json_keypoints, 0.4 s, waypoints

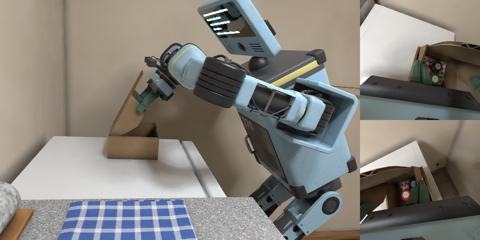R 545 -123 1028, 65 -5 -76, -16 -98 -7, 2. L 545 40 1028, 65 2 -76, 7 -100 4, 2. Base. Camera 576 923 1225, -18 -95 -25, -98 16 9
{"right": {"points": [468.0, -117.4, 1119.3, 547.2, -112.3, 1028.6, 543.7, -133.8, 1026.9]}, "left": {"points": [466.8, 37.8, 1119.1, 545.8, 29.1, 1028.5, 544.3, 50.9, 1027.7]}, "base": [0.0, 0.0, 0.000]}

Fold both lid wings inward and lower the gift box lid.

{"right": {"points": [420.4, -117.1, 1062.4, 521.8, -113.5, 997.5, 518.7, -133.4, 994.8]}, "left": {"points": [420.9, 36.9, 1059.3, 522.8, 30.7, 995.4, 521.4, 51.0, 994.3]}}
